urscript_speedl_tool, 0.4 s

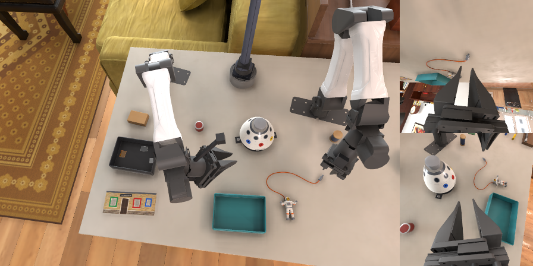R 39 803 270, 74 66 15, 39 -24 -89, 27. L 344 890 257, -32 85 -41, 78 -1 -63, 21. Camera 944, -6 91 40, 100 6 0

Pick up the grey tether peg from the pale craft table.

speedl(in_tool([0.003, 0.004, 0.010, 0.03, 0.02, 0.03]), a=5) # right
rq_move(163) # right
speedl(in_tool([0.006, 0.000, 0.014, 0.00, 0.00, 0.01]), a=5) # left
rq_move(184) # left
